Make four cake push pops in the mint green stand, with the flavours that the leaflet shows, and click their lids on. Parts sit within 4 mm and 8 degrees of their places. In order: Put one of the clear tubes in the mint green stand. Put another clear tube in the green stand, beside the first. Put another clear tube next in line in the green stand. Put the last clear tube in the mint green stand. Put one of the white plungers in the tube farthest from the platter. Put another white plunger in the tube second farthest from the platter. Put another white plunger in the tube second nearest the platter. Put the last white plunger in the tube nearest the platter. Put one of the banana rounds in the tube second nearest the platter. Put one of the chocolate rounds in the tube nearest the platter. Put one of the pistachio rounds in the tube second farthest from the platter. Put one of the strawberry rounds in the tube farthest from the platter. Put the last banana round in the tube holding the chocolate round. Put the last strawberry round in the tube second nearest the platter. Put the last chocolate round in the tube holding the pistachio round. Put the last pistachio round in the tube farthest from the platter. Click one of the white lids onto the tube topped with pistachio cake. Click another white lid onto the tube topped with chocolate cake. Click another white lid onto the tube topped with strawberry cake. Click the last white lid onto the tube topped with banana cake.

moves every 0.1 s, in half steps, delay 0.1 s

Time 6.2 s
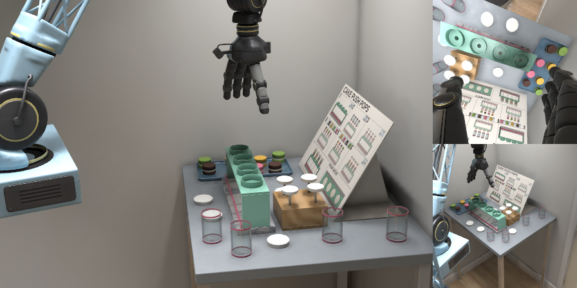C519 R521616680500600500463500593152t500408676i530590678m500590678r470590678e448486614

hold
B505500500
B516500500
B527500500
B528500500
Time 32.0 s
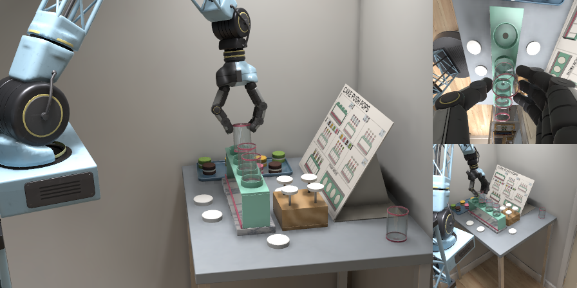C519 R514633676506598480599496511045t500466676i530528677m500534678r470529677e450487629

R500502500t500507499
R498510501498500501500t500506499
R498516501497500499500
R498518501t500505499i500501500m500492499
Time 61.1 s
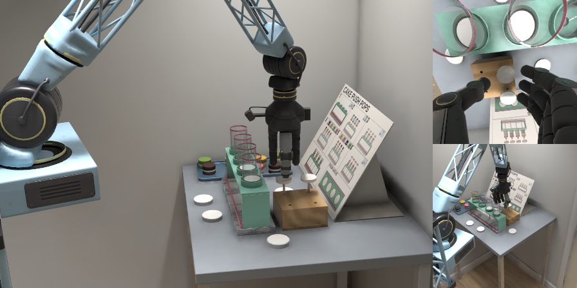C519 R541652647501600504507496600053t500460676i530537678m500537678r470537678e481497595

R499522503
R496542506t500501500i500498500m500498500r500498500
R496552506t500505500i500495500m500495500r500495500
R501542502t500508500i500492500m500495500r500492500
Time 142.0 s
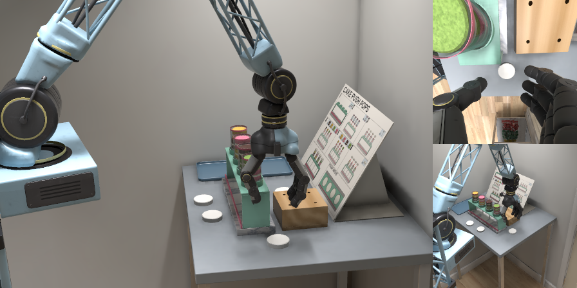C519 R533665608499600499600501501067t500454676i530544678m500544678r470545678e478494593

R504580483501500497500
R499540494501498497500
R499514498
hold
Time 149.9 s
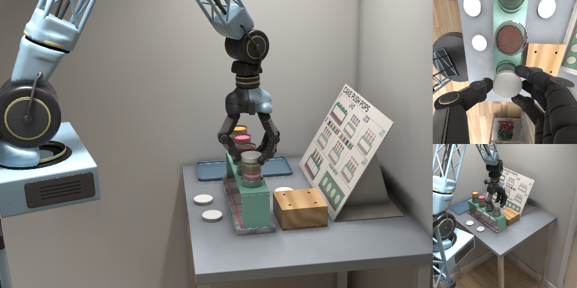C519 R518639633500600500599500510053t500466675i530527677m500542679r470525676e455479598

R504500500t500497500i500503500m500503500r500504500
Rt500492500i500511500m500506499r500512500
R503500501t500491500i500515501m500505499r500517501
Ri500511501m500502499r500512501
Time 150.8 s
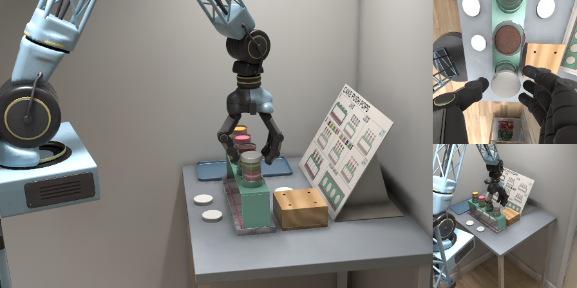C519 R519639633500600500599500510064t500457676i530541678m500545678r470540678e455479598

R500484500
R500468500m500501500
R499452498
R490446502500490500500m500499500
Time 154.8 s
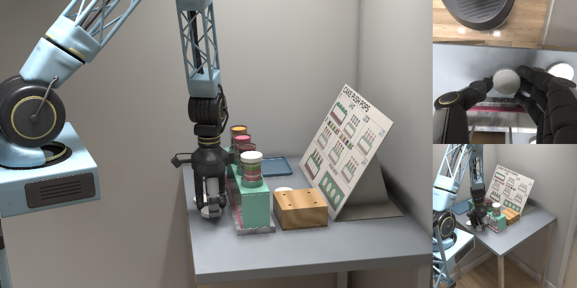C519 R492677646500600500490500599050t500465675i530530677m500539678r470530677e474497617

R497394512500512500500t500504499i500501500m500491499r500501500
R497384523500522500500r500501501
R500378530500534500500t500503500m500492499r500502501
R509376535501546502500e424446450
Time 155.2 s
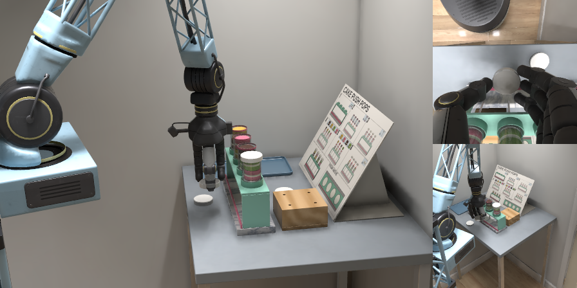C519 R492651651501600500508500600051t500464676i530531677m500539679r470532678e460483604

R518382536501558502500i500501500
R526396530501566502500t500504499
R534418524501574502500
R545442513501578502500t500504499
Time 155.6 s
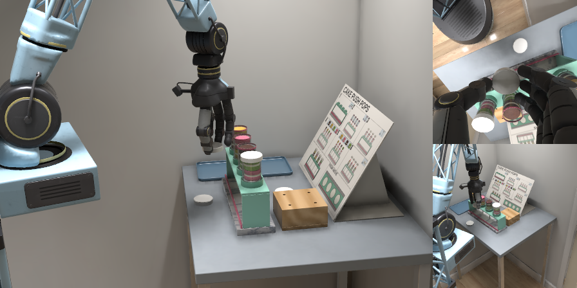C519 R497632657501600500552499586051t500464676i530531677m500538679r470532678e447476599

R555466501501582502500
R561484491500586500500
R567498484500592500500
R567506484500588500500
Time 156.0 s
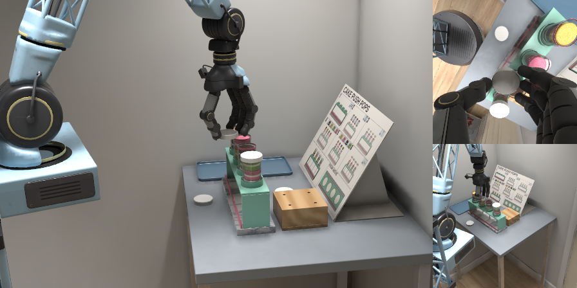C519 R510629655500600500592500540051t500464676i530531677m500538679r470532678e447476602

R560510483500576500500
R540508487500552500500
R518504492499524498500
R504500498499506498500
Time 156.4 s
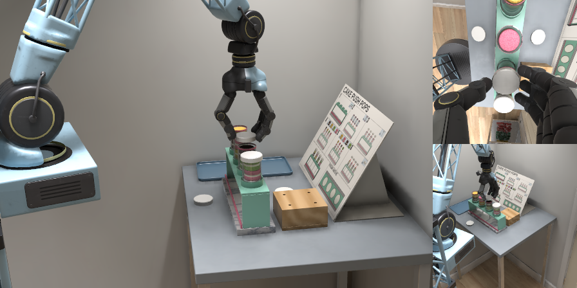C519 R517630653499600500599500510051t500464676i530531677m500538679r470532678e451479605

hold
hold
R499516498
R499532498
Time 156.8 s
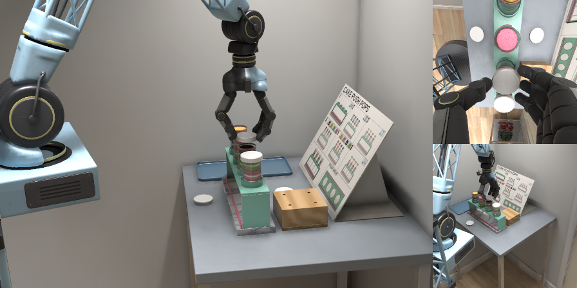C519 R517631653500600500599500510051t500464676i530531677m500538679r470532678e451479605

R499538498
R500530500
R499520498
R499512498
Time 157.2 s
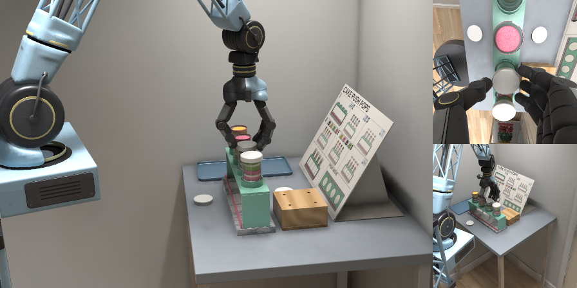C519 R517637653500600500599500510051t500464676i530531677m500538679r470532678e455481607

R500512500
R500514500t500507499i500499500m500492499r500499500
Rt500514497i500495500m500488498r500495499
R497508499t500523493i500491498m500483496r500490497
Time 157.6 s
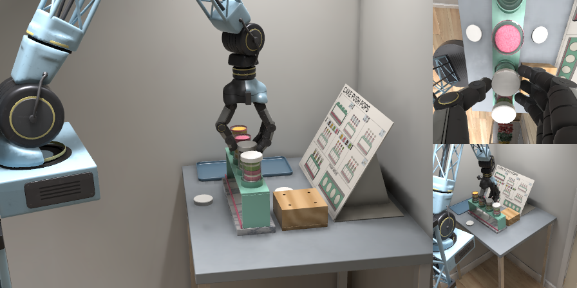C519 R517638653500600500599500510050t500464676i530530677m500538678r470531678e455482607

Rt500524492i500491497m500482496r500490497
R497508499t500524493i500491498m500479496r500492498
Rt500522493m500477495
R497508499r500498500
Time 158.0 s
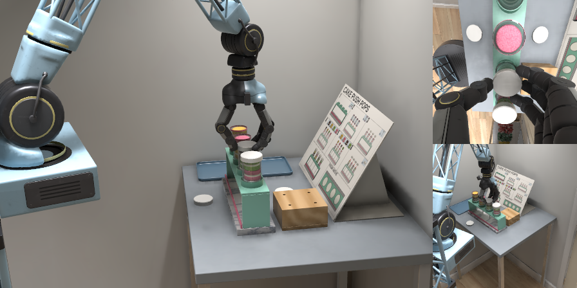C519 R516638652501600500599499510048t500468675i530528677m500540678r470521675e455481607

R498510501
R498512501
R497516499
R497518499
R500520500t500522493m500479497
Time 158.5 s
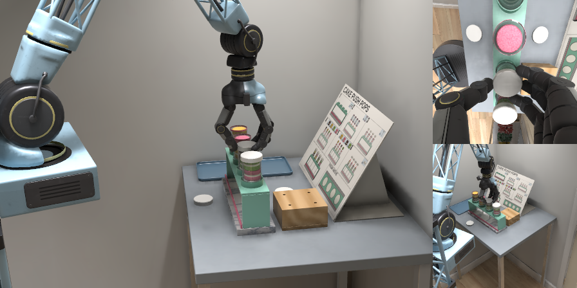C519 R516639652501600500599499510048t500468675i530528677m500540678r470521675e455481608

R500520500
hold
hold
R500510500
R498500501
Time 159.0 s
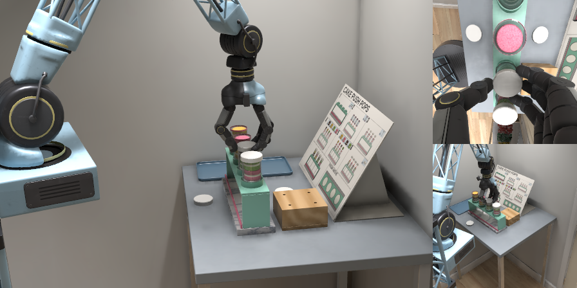C519 R516639652501600500599499510048t500468675i530528677m500540678r470521675e455481607

R498492501
R500484500
R500486500
hold
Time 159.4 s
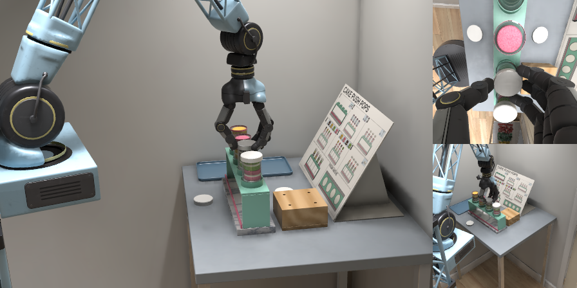C519 R516637652501600500599499510049t500469675i530529678m500541679r470521676e454481607

hold
R500498500
hold
R499502498
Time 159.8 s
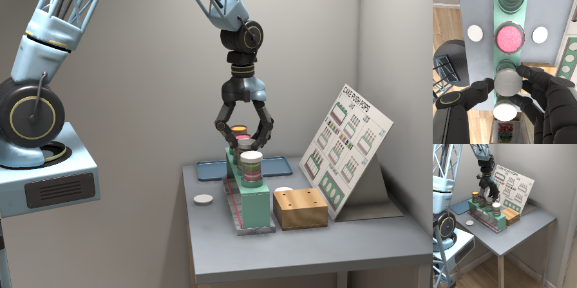C519 R516636652500600500599500510049t500469675i530529678m500541679r470521676e454480607

R499510498
R500512500t500510497i500494498m500488498r500499499
R500512500t500499500i500499500m500499500r500499500
Ri500501500m500501500r500501500
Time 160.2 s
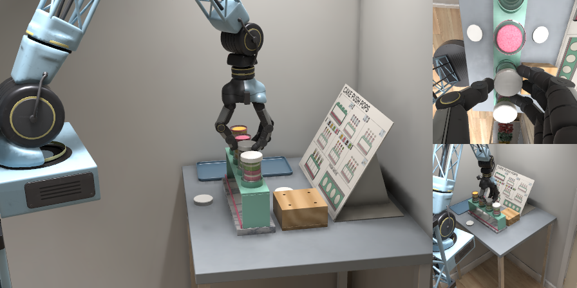C519 R516638652500600500599500510050t500468675i530530678m500542679r470522676e455481607

hold
R502502499t500501500i500501500m500501500r500502500
R503502501t500499500i500502500m500501500r500502500
R504502500t500495500i500506500m500505500r500507501
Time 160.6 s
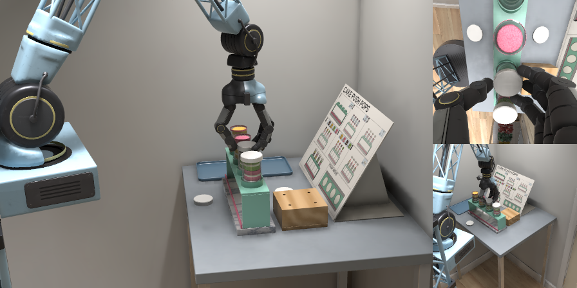C519 R516639652500600500599500511053t500467675i530531678m500543679r470523676e455481607

Rt500490501i500512500m500508500r500515502
Rt500489501i500509500m500505499r500515502
Ri500505500m500500499r500511501
R500500500t500497500i500501500m500497499
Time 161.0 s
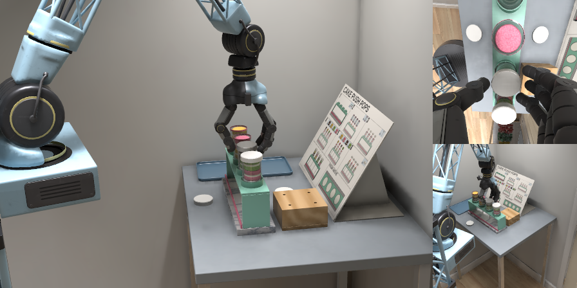C519 R517639652500600500599500510068t500457676i530541678m500549678r470538678e455482608

Rt500501500m500497500r500503500
Rm500497500
R500498500t500498500i500503500m500501500r500505500
R500490500t500497500i500504500m500501500
R500478500m500501500
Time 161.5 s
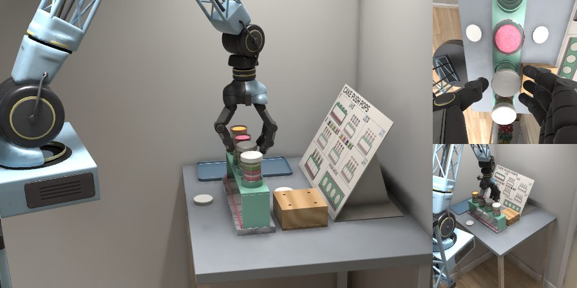C519 R517639653500600500599500510067t500456676i530542678m500546678r470542678e455481607

R499458498m500499500
R503446501m500498500
R513448505500506500500t500499500
R530464515500516500500
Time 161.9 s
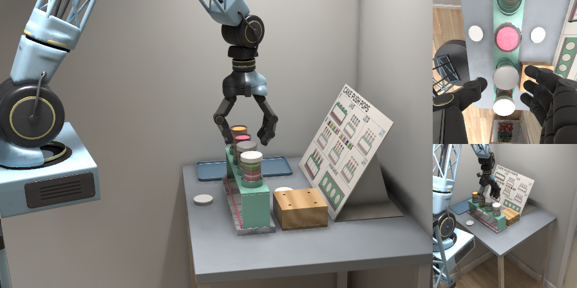C519 R517629653500600500600500509068t500454676i530544678m500545678r470544678e450478605

R557486526500528500500
R577508537500538500500e554534529
R589534545500546500500e571550544
R588558547500548500500
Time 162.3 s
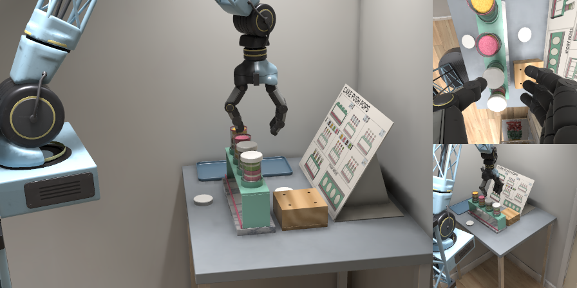C519 R531629659500600500599500485068t500454676i530544678m500545678r470544678e459484610

R575582548500546500500
R561598550501544497500
R542614552501542497500
R525622554501538497500
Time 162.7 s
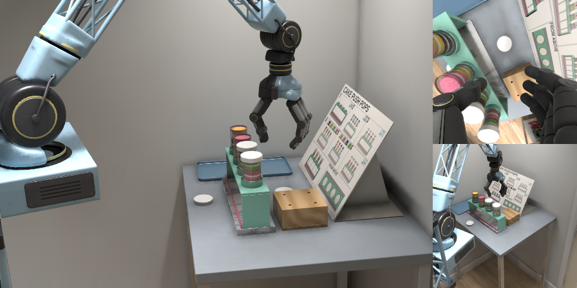C519 R544648669499600500589501455068t500454676i530545678m500545678r470544678e473499624

R509626553501532497500
R501618548501526497500
R494594537501518497500
R493564525501510497500
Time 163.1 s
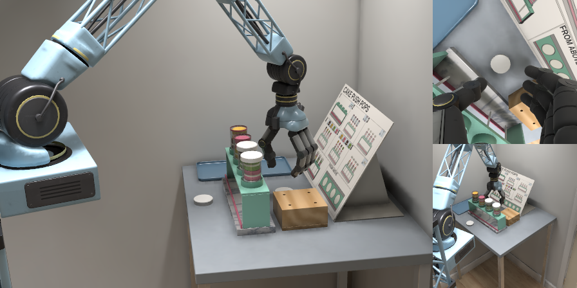C519 R545669678499600500580501440068t500454676i530545678m500545678r470544678e481515637

R495532513501504497500
hold
hold
hold
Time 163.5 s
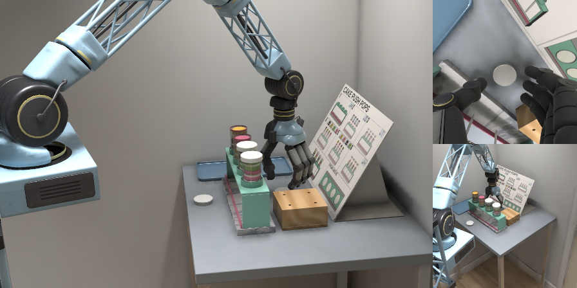C519 R544675680500600500578500437068t500454676i530545678m500545678r470544678e481517640

hold
R500524500
R500548500t500502500i500498500m500498500r500499501
R500556500t500505500i500495500m500495500r500495501
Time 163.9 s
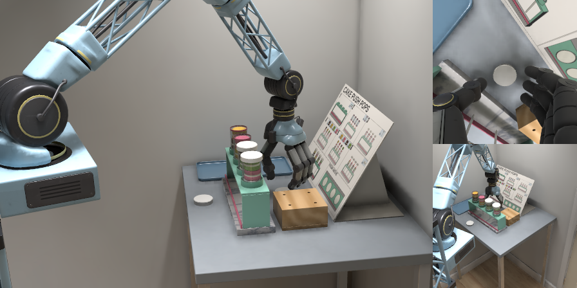C519 R544678680500600500578500437068t500454676i530545678m500545678r470544678e483520641

R500540500t500509500i500491500m500491500r500492500
R499520498t500505500i500495500m500490500r500495500
Rt500505500i500495500m500495500r500495500
Rt500505500i500495500m500495500r500495500
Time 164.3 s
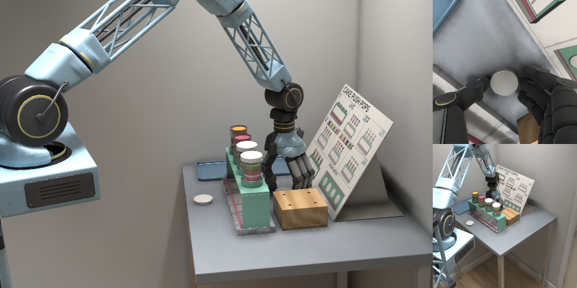C519 R545684680501600500578499437054t500460676i530538678m500538678r470538678e484523642

Rt500502500i500499500m500499500r500499500
Rt500506499i500498499m500496499r500498499
Rt500509498i500497499m500494499r500497499
Rt500510498i500496499m500493499r500496499
Rr500496500
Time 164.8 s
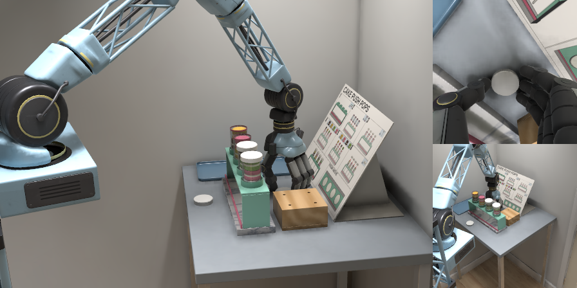C519 R545684681500600500578500437050t500464675i530533677m500538678r470533677e484523642

Ri500497500m500493500r500497500
R497500499t500508498
R499486498
R499460498t500508499i500498500m500490499r500498500
R499430498
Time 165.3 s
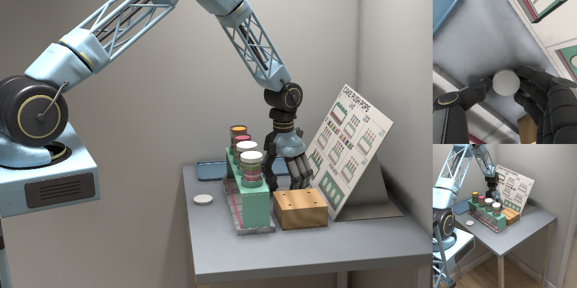C519 R544683680500600500578500437050t500465675i530530677m500539679r470530677e483521641

R496406502500498500500t500506499i500499500m500488498r500499500
R491390504500492500500t500505499i500501500m500491498r500501500e462432466
R483378505500484500500t500503499
R471370504500478500500t500502500i500502501m500492499r500502501
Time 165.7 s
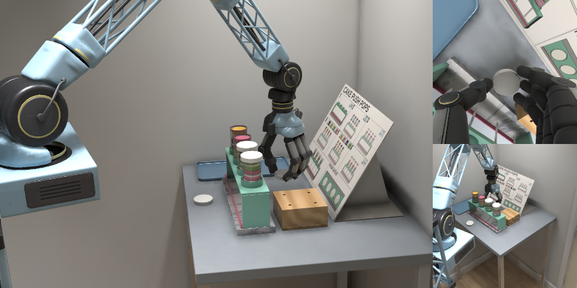C519 R543660681501600500581500442050t500465675i530530677m500539679r470530677e475508635

R460370504499470503500i500502501m500493499
R451378503499466503500m500491498r500501500
R446396497499460503500t500504499m500492499
R438418487498454501500m500493499
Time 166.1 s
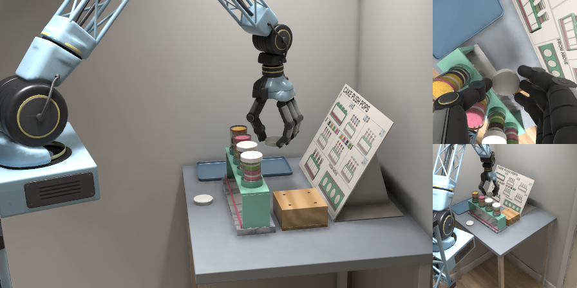C519 R535638682501600501591500458051t500464676i530532678m500538678r470531678e463493626

R429446476498446501500
R424476465499442503500
R430498463499446503500
R445508467499458503500
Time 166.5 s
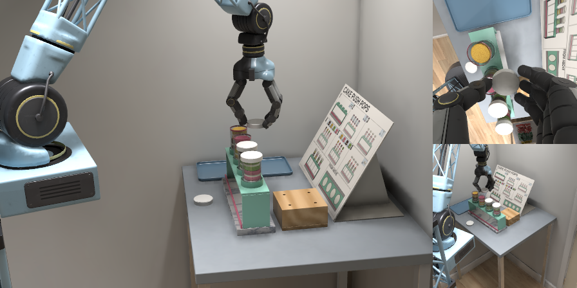C519 R521629676501600500600499494051t500464676i530532678m500538678r470531677e454484617

R465508478499472503500
R485504489
hold
Rt500505499m500492499
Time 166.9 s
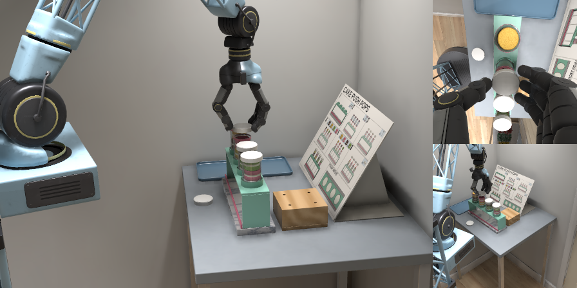C519 R515630673500600500599500511051t500464676i530532678m500538678r470531677e453482615

hold
R500502500
R498516501
R496530502
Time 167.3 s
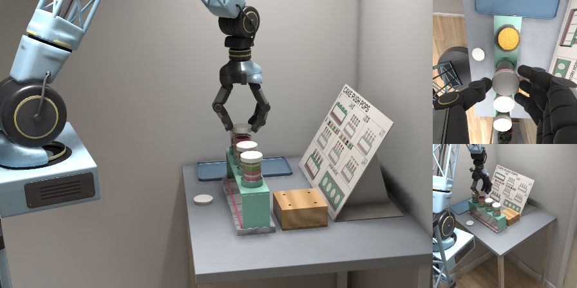C519 R515631673500600500599500510050t500464676i530532678m500538679r470531677e453483615

R496536502
R500528500
R500520500
R500512500
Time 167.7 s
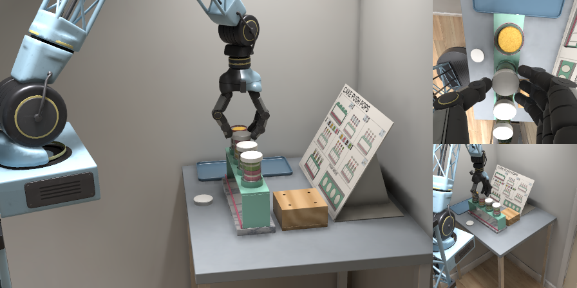C519 R514637673500600500599500511050t500464676i530532678m500537678r470531677e456485617

R500512500m500494499
R500514500t500507499i500499500m500492499r500499500
Rt500514497i500495499m500488498r500495499
R499508498t500523493i500490497m500483496r500491497
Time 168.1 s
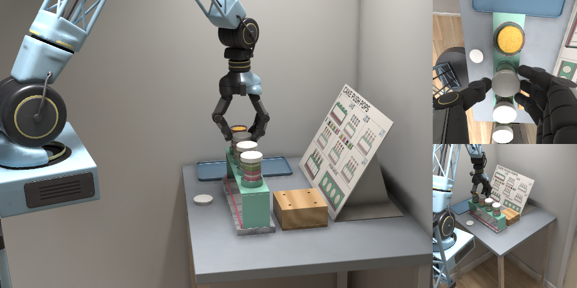C519 R514638673500600500599500511050t500464676i530530678m500537678r470530677e456485618

Rt500524493m500482496r500491498
R499508498t500523493i500493498m500479496r500493499
Rm500477495r500494499
R497508499
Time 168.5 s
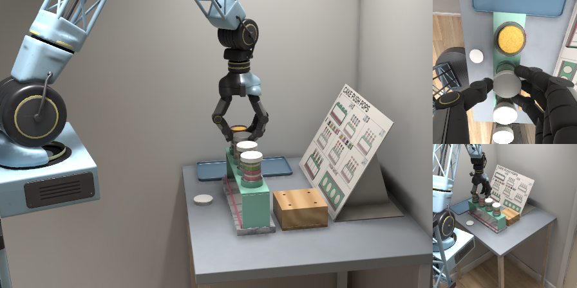C519 R514638673500600500599500511048t500467675i530525676m500539678r470525676e456485618

R497510499500500500500
R497512499
R500516500
R500518500
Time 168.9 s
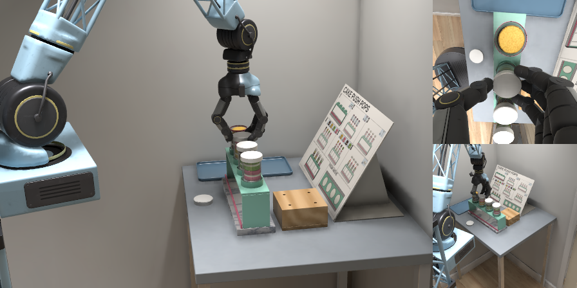C519 R514639673501600500599499511048t500467675i530525676m500539678r470525676e456485618

R499520498t500523493m500480497
R500520500
R500520500
R500518500
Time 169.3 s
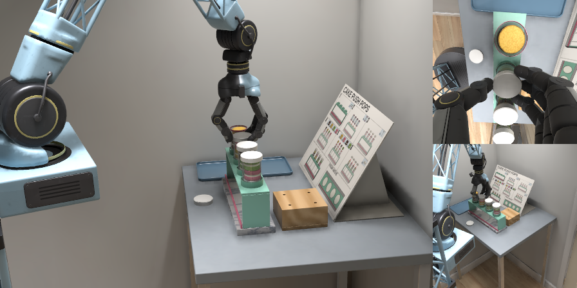C519 R514639673501600500599499511048t500468675i530525676m500539678r470524676e456485618

R500510500
R500498500
R500490500
R500484500
R499484498
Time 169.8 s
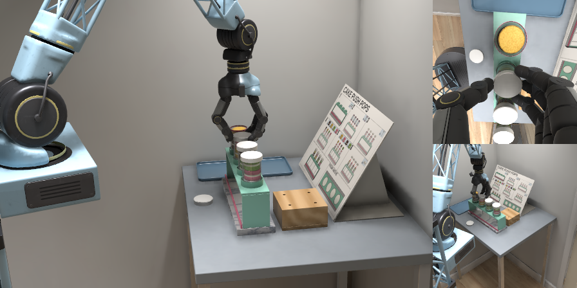C519 R514638673500600500599500511048t500469675i530526677m500541679r470526677e455485618

hold
Rt500520493i500493498m500477495r500493498
hold
hold
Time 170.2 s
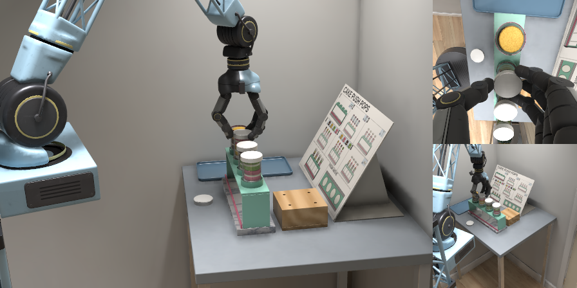C519 R514637673500600500599500511048t500469675i530526677m500541679r470526677e455484617

R498506501
R500512500t500516496i500495499m500483497r500495499
R500512500t500505499i500498500m500494500r500498500
R500508500t500499500i500501500m500501500r500501500
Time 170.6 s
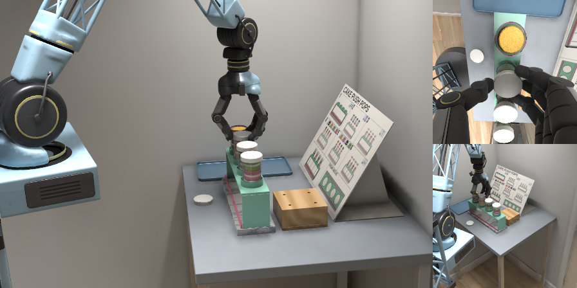C519 R514638673500600500599500511050t500468675i530526677m500541679r470526677e456485618

R500504500
Ri500501500m500501500
R503502501t500500499i500501500m500501500r500501500
R504500500t500498500i500504500m500503500r500504500
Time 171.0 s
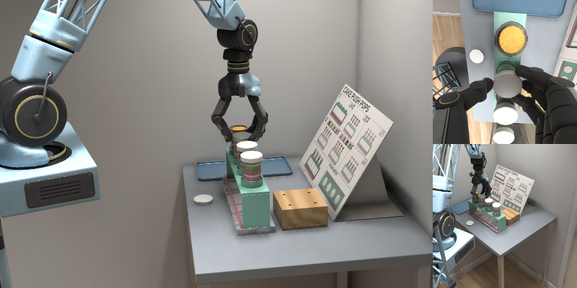C519 R514639673500600500599500511053t500466675i530527677m500543679r470527677e456485618

Rt500492500i500511500m500506499r500511500
Rt500490501i500514501r500515501
R502500499t500490501i500510501m500502499r500510501
Rt500496501i500504501m500499500
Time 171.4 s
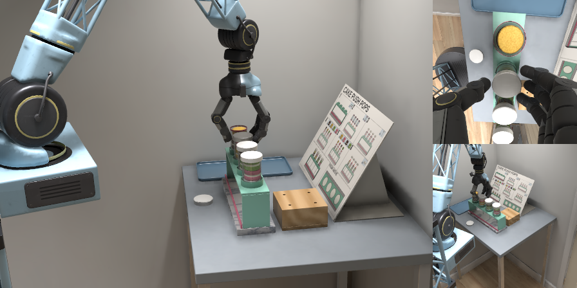C519 R514639673500600500599500511067t500457676i530540678m500548678r470540678e456485618

Rt500499500m500497499
Rm500497500
Rm500497500
R500494500t500496500i500504500m500501500r500504500
R500484500t500496500m500501500
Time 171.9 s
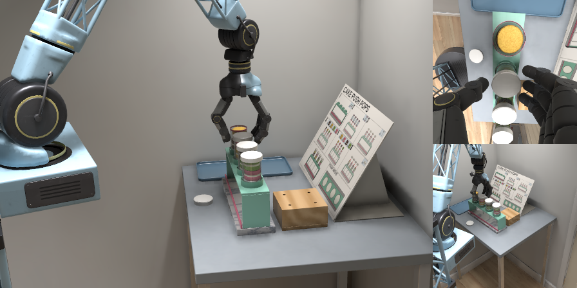C519 R514639673500600500599500511065t500457676i530541678m500545678r470541678e456485618

R500468500m500501500
R499452498m500499500
R490446502500490500500
R474450511500474500500
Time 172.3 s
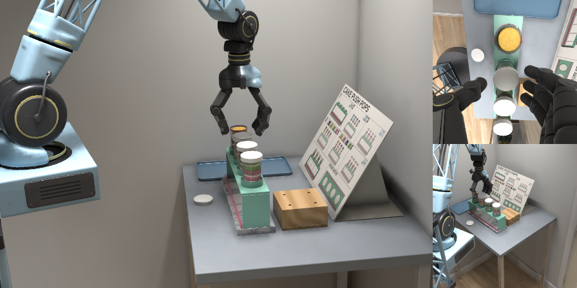C519 R513629673500600500599500515068t500454676i530544678m500545678r470544678e452482615

R451468519500452500500
R430488525500432500500e483486481
R418514526498418501500e493494490
R412536524498410501500
